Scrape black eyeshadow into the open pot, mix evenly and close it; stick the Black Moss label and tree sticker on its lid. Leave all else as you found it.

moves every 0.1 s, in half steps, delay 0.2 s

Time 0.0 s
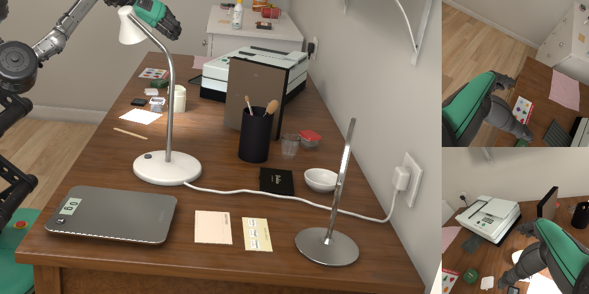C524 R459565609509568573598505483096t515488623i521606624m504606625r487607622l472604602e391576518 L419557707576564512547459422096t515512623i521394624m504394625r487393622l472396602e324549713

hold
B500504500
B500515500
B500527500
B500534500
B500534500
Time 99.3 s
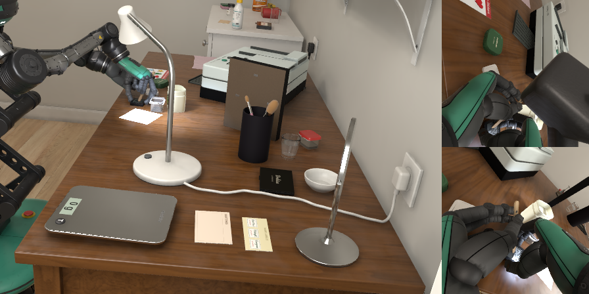C524 R445626624500600495600500493037t515520624i524572625m506571625r490543556l478542551e382589552 L451609636585503447457447427000t515458624i523445625m506447625r489457556l478458551e318603662

L508502514
L506500513
L501500503
L494500494
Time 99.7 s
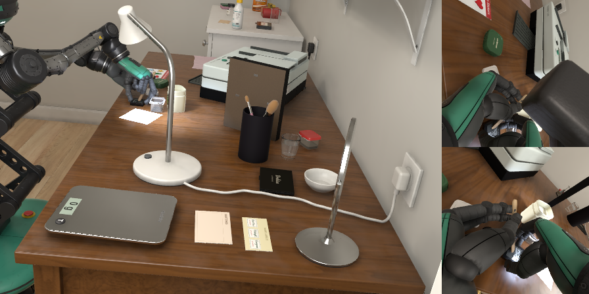C524 R445626624499600495600500493037t515520624i524572625m506571625r490543556l478542551e382589552 L452609637585503447457447427000t515458624i523445625m506448625r489457556l478458551e318603663

L490500490
L490500490
L497500498
L503500506
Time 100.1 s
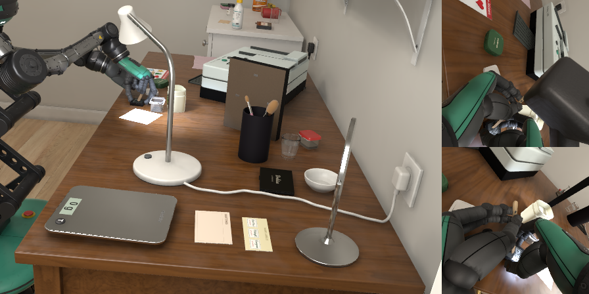C524 R445626624500600495600500493037t515520624i524572625m506571625r490543556l478542551e382589552 L451609636585503447457447427000t515458624i523445625m506447625r489457556l478458551e317602662

L507500511
L509500512
hold
L501500503
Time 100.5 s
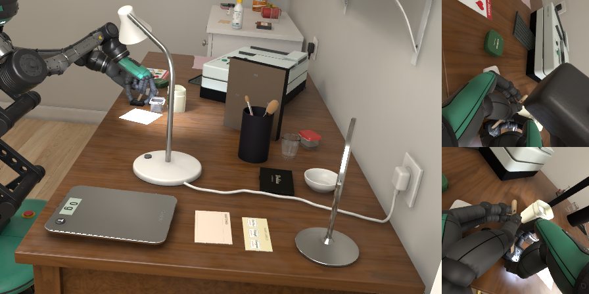C524 R445626624500600495600500493037t515520624i524572625m506571625r490543556l478542551e382589552 L451609637585503447457447427000t515458624i523445625m506447625r489457556l478458551e317602663

L499500502
hold
hold
hold
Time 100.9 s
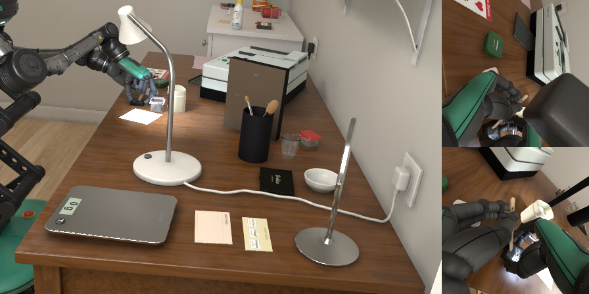C524 R445626624500600495600500493037t515520624i524572625m506571625r490543556l478542551e382589552 L452609638585503447457447427000t515458624i523445625m506447625r489457556l478458551e318603663

hold
hold
hold
hold
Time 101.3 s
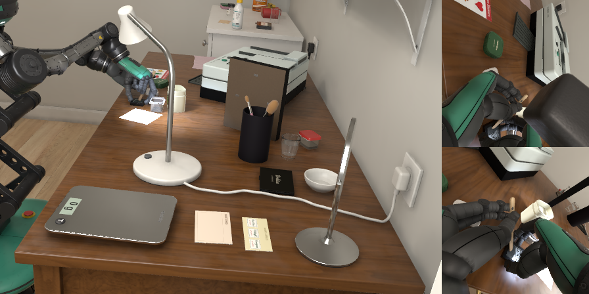C524 R445626624499600495600500493037t515520624i524572625m506571625r490543556l478542551e382589552 L452609638585503447457447427000t515458624i523445625m506447625r489457556l478458551e318603663

hold
hold
Rt501521495m500491498
hold
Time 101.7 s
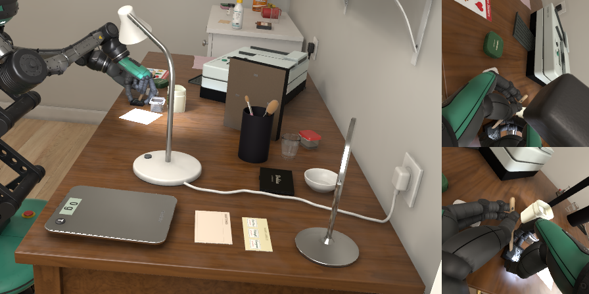C524 R445626624499600495600500493037t515520624i524572625m506571625r490543556l478542551e382589552 L452609638585503447457447427000t515458624i523445625m506447625r489457556l478458551e318603663

hold
hold
hold
hold
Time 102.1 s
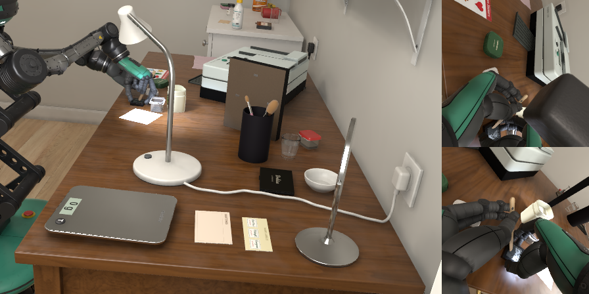C524 R445626624499600495600500492037t514520624i524572625m507572626r490543556l478542551e382589552 L452609638585503447457447427000t515458624i523445625m506447625r489457556l478458551e318603663

hold
hold
hold
hold
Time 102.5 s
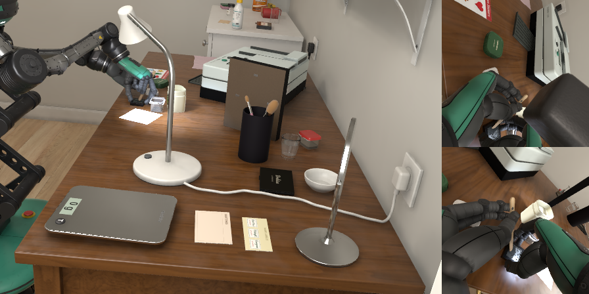C524 R445626624499600495600500492037t514520624i524572625m507572626r490543556l478542551e382589552 L452609638585503447457447427000t515458624i523445625m506447625r489457556l478458551e318603663

hold
hold
hold
hold
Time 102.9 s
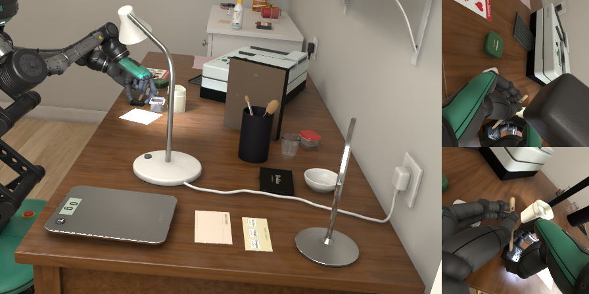C524 R445626624499600495600500492037t514520624i524572625m507572626r490543556l478542551e382589552 L452609638585503447457447427000t515458624i523445625m506447625r489457556l478458551e318603663

hold
hold
hold
hold
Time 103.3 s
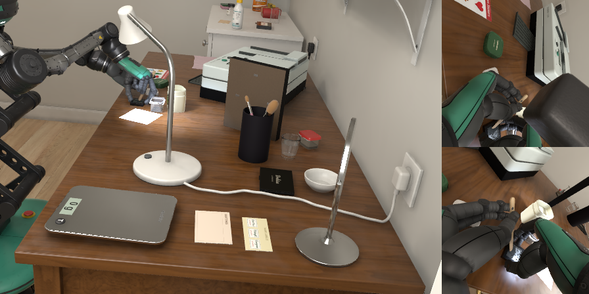C524 R445626624499600495600500492037t514520624i524572625m507572626r490543556l478542551e382589552 L452609638585503447457447427000t515458624i523445625m506447625r489457556l478458551e318603663

L499500495e500500500
L494502490e496498495
L491502488e493498492
Rt503521495i499490498m499490496 L493502489e493498489
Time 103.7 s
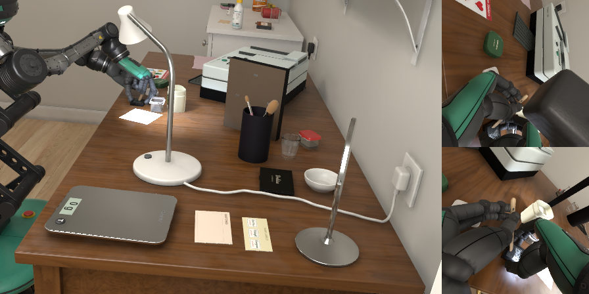C524 R445626624499600495600500492037t514520624i524572625m507572626r490543556l478542551e382589552 L451609637585503447457447427000t515458624i523445625m506447625r489457556l478458551e318603663

L499500497e499500497
L505500507e506500506
L509500512e507502511
L507500511e508502509
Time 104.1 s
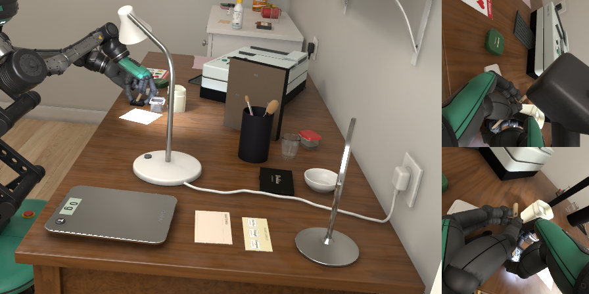C524 R445626624500600495600500493037t515520624i524572625m506571625r490543556l478542551e382589552 L450609636585503447457447427000t515458624i523445625m506447625r489457556l478458551e316602662

L502500501e502500501
L498500492e498500492
L496500486e496500486
L496502486e496500486
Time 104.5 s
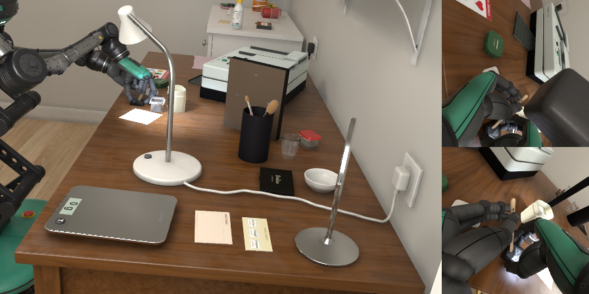C524 R445626624499600495600500492037t515520624i524572625m506571625r490543556l478542551e381589552 L452609637585503447457447427000t515458624i523445625m506447625r489457556l478458551e318603664

L500500496e500500496
L505500507e506500506
L508500514e507502511
L507500511e508502509
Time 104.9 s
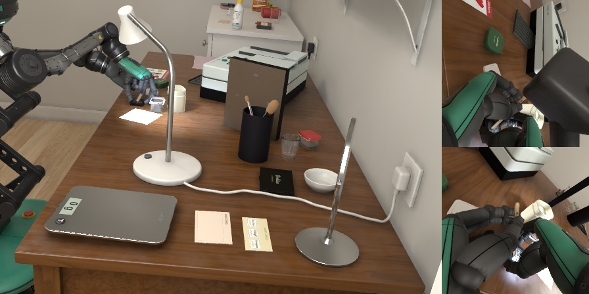C524 R445626624500600495600500493037t515520624i524572625m506571625r490543556l478542551e382589552 L451609636585503447457447427000t515458624i523445625m506448625r489457556l478458551e317603662

L502500501e503500502
L498500492
L496500486
L496502486
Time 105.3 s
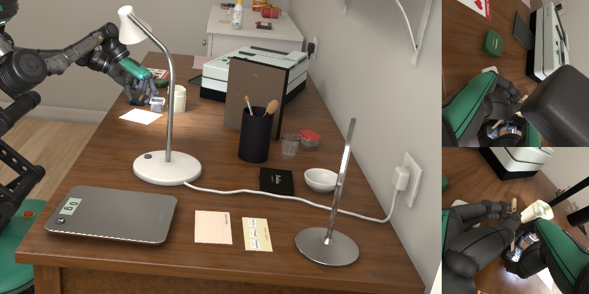C524 R445626624499600495600500492037t515520624i524572625m506571625r490543556l478542551e382589552 L452609637585503447457447427000t515458624i523445625m506447625r489457556l478458551e318603663

L500502496
L505500507
L508500514
L507500511
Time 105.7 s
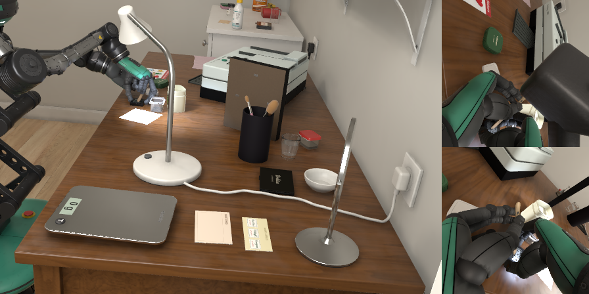C524 R445626624500600495600500493037t515520624i524572625m506571625r490543556l478542551e381589552 L452609635585503447457447427000t515458624i523445625m506448625r489457556l478458551e318603661

L501500503
L492500493
L488500489
L490500490
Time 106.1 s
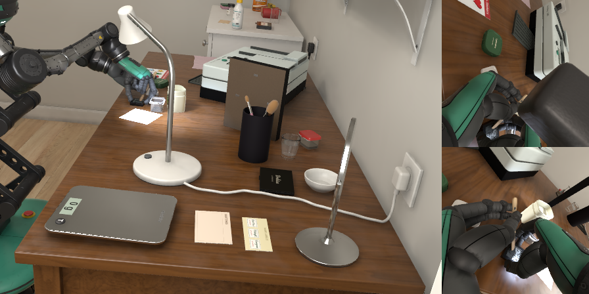C524 R445626624499600495600500492037t515520624i524572625m506571625r490543556l478542551e381589552 L453609637585503447457447427000t515458624i523445625m506447625r489457556l478458551e319603663

L497500498
L505502507
L508500514
Rt501521495m500491498 L507500511
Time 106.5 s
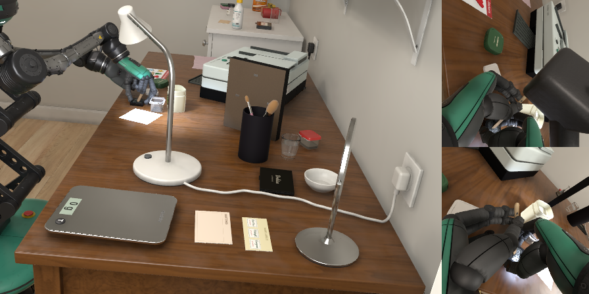C524 R445626624500600495600500493037t515520624i524572625m506571625r490543556l478542551e381589552 L451609635585503447457447427000t515458624i523445625m506447625r489457556l478458551e317602661

L501500503
L494500494
L490500490
L490500490e491498495
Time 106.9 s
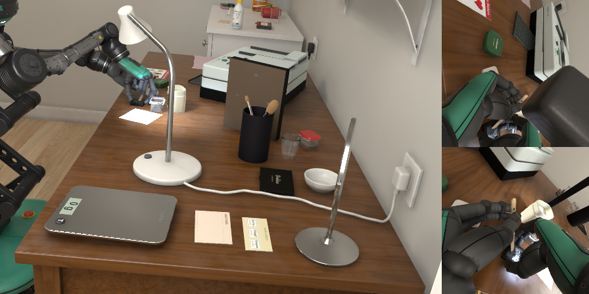C524 R445626624499600495600500492037t514520624i524572625m506572625r490543556l478542551e381589552 L452609637585503447457447427000t515458624i523445625m506447625r489457556l478458551e318603663

L497500498e498500503
L505502507e504502509
L508500514e507502511
L506500513e506500510
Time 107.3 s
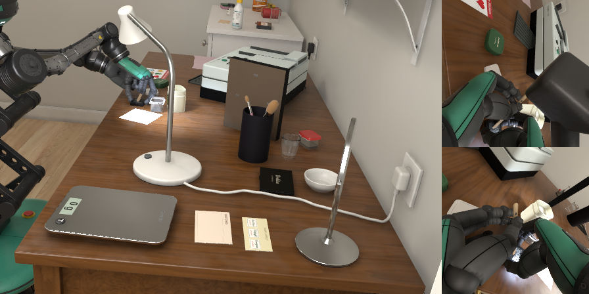C524 R445626624500600495600500493037t514520624i524572625m506572625r490543556l478542551e382589552 L451609636585503447457447427000t515458624i523445625m506447625r489457556l478458551e316602662

L502500501e502500501
L499500490e498500492
L496500486e496500486
L496500486e495498488
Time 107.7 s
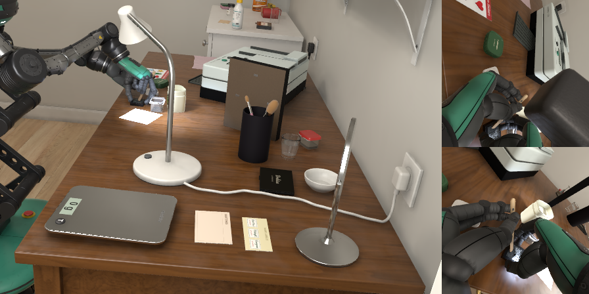C524 R445626624500600495600500492037t514520624i524572625m506572626r490543556l478542551e381589552 L452609637585503447457447427000t515458624i523445625m506447625r489457556l478458551e318602664

L500500496e500500496
L505502507e504502505
L508502514e507502511
L507498511e507502511
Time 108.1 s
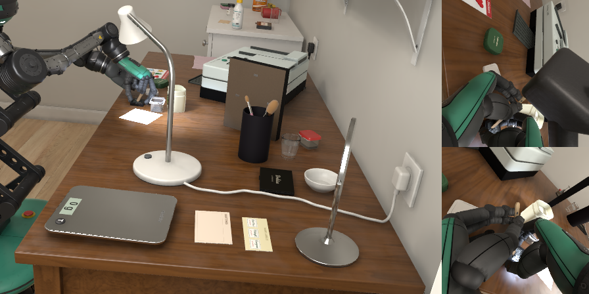C524 R445626624500600495600500493037t514520624i524572625m506572626r490543556l478542551e381589552 L451609636585503447457447427000t515458624i523445625m506448625r489457556l478458551e317602662

L502498501e503500502
L498500492
L496500486
L496502486
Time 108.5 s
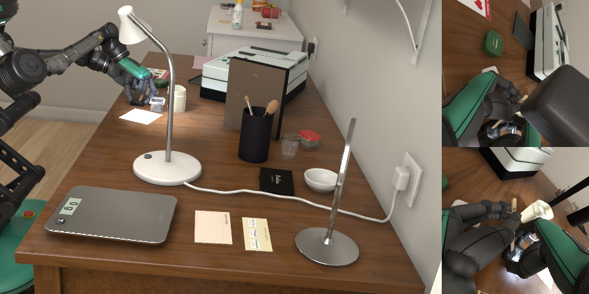C524 R445626624499600495600500492037t514520624i524572625m506572626r490543556l478542551e382589552 L452609637585503447457447427000t515458624i523445625m506447625r489457556l478458551e318603663

Rt504521495m499490496 L500500496
L505502507
L508502514t498482492i498511496
L507500511
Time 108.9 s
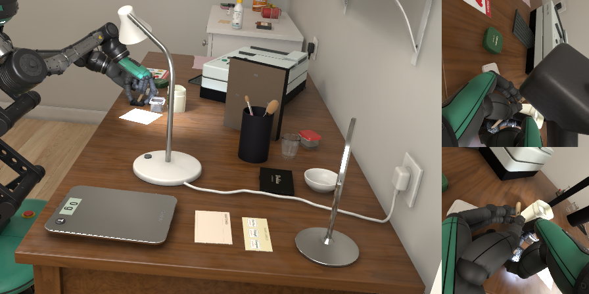C524 R445626624500600495600500493037t515520624i524572625m506571625r490543556l478542551e381589552 L452609635585503447457447427000t515458624i523445625m506447625r489457556l478458551e318603661

L501498503
L494500494
Rt501521495m500491498 L490500490
L490500490
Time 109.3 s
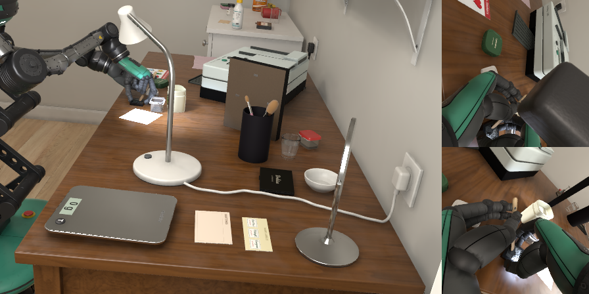C524 R445626624499600495600500493037t516520624i524572625m506571625r490543556l478542551e381589552 L453609637585503447457447427000t515458624i524445626m506447625r489457556l478458551e319603663

L497500498
L503502506
L506502513
L508500514
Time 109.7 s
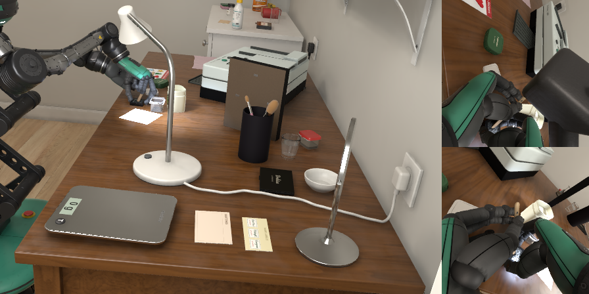C524 R445626624500600495600500493037t515520624i524572625m506571625r490543556l478542551e381589552 L451609636585503447457447427000t515458624i524445626m506447625r489457556l478458551e317602661

hold
hold
hold
hold
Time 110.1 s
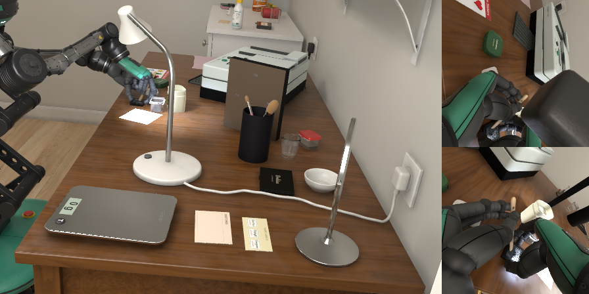C524 R445626624499600495600500492037t515520624i524572625m506571625r490543556l478542551e381589552 L452609638585503447457447427000t515458624i524445626m506447625r489457556l478458551e318603663

Rt500521495m500491497
hold
hold
hold
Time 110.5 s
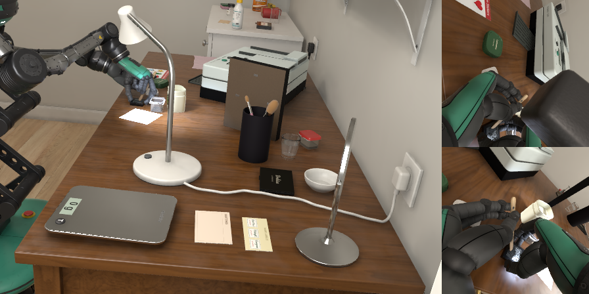C524 R445626624499600495600500493037t515520624i524572625m506571625r490543556l478542551e381589552 L452609638585503447457447427000t515458624i524445626m506447625r489457556l478458551e318603663

hold
hold
hold
hold
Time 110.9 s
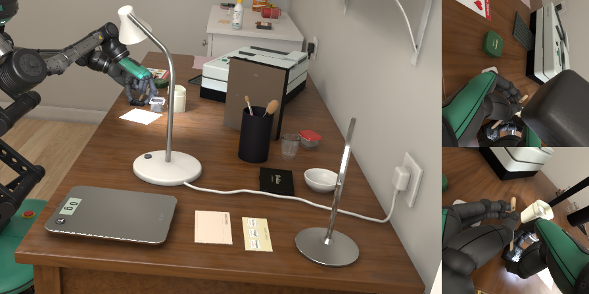C524 R445626624499600495600500492037t514520624i524572625m506572625r490543556l478542551e381589552 L452609638585503447457447427000t515458624i524445626m506447625r489457556l478458551e318603663

hold
hold
hold
hold
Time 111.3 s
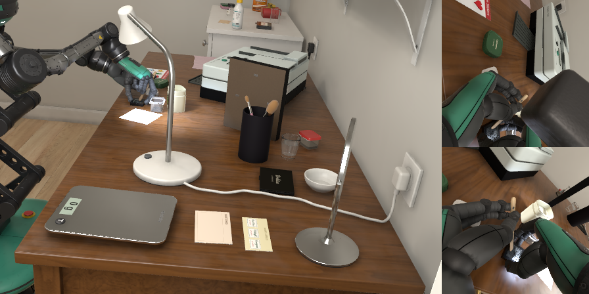C524 R445626624499600495600500492037t514520624i524572625m506572625r490543556l478542551e381589552 L452609638585503447457447427000t515458624i524445626m506447625r489457556l478458551e318603663

hold
Rt503521495
hold
hold
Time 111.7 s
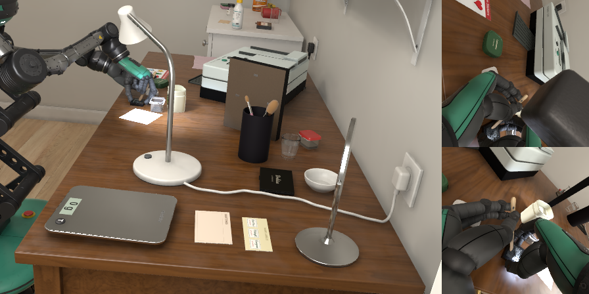C524 R445626624499600495600500492037t514520624i524572625m506572625r490543556l478542551e381589552 L452609638585503447457447427000t515458624i524445626m506447625r489457556l478458551e318603663

hold
hold
hold
hold
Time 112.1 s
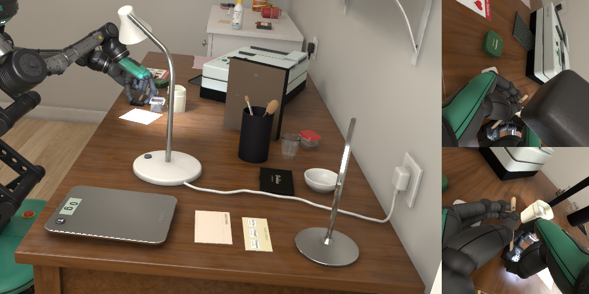C524 R445626624499600495600500493037t515520624i524572625m506572625r490543556l478542551e381589552 L452609638585503447457447427000t515458624i524445626m506447625r489457556l478458551e318603663

hold
hold
hold
hold
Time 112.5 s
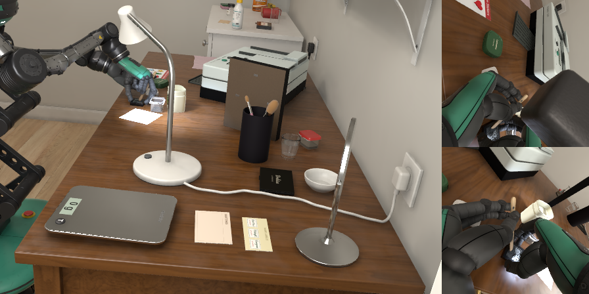C524 R445626624499600495600500493037t515520624i524572625m506572625r490543556l478542551e381589552 L452609638585503447457447427000t515458624i524445626m506447625r489457556l478458551e318603663

hold
hold
hold
hold
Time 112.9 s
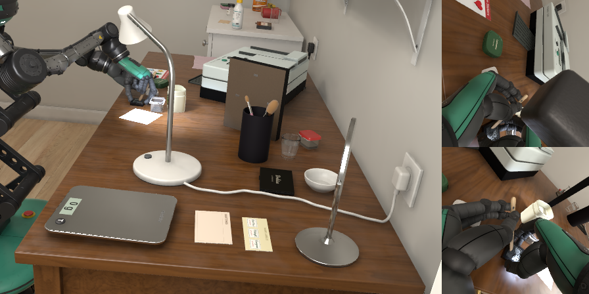C524 R445626624499600495600500493037t515520624i524572625m506572625r490543556l478542551e381589552 L452609638585503447457447427000t515458624i524445626m506447625r489457556l478458551e318603663

hold
hold
hold
hold
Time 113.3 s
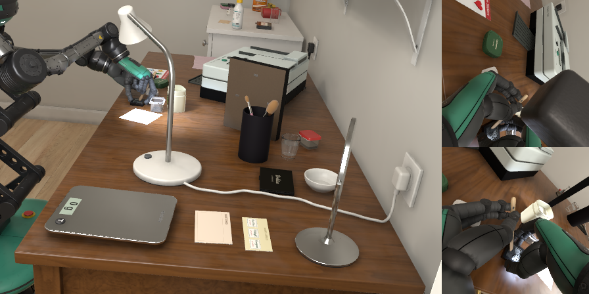C524 R445626624499600495600500493037t515520624i524572625m506572625r490543556l478542551e381589552 L452609638585503447457447427000t515458624i524445626m506447625r489457556l478458551e318603663

hold
hold
hold
Lt499483493i498512495
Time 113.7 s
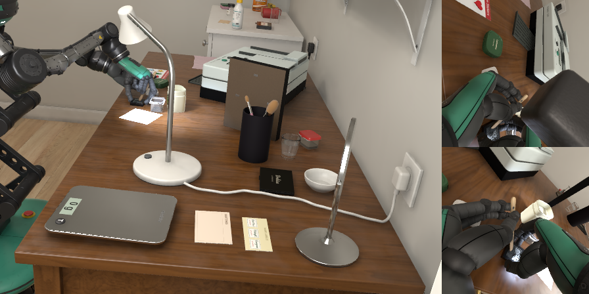C524 R445626624499600495600500493037t515520624i524572625m506572625r490543556l478542551e381589552 L452609638585503447457447427000t515458624i524445626m506447625r489457556l478458551e318603663

hold
hold
hold
hold
